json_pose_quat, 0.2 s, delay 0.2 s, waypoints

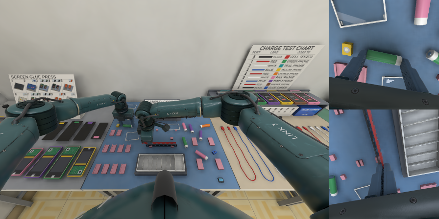R 424 74 75, 1 0 -100, -100 0 -1, 2. L 581 239 25, 1 0 -100, -7 -100 0, 64. Base. Head 0 41. Camera 113 0 563, 75 0 -66, 0 -100 0
{"right": {"position": [0.424, 0.074, 0.075], "rotation": [0.003, -0.707, 0.707, -0.004], "gripper": 0.002}, "left": {"position": [0.581, 0.239, 0.025], "rotation": [0.000, -0.999, 0.033, -0.005], "gripper": 0.064}, "base": [0.000, 0.000, 0.000], "head": [0.000, 0.721]}

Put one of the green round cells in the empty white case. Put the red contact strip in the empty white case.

{"right": {"position": [0.374, 0.083, 0.065], "rotation": [0.002, -0.708, 0.706, -0.001], "gripper": 0.000}, "left": {"position": [0.581, 0.239, 0.026], "gripper": 0.062}, "head": [-0.002, 0.720]}
